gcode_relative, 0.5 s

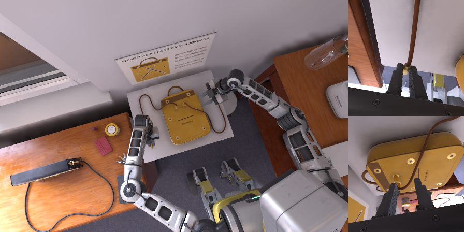R 534 38 171, -7 52 -85, -99 -16 -1, 32. L 403 359 64, -48 3 -88, -8 -100 0, 13. Base. Camera 362 244 1065, 15 -4 -99, -28 -96 0

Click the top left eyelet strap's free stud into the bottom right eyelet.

T1 G91 G1 X-4.6 Y-32.6 Z6.8 A-13.0 B-2.4 C15.9 S31.7
T2 G91 G1 X-0.2 Y-45.7 Z52.6 A-1.4 B-16.7 C-9.8 S0.0
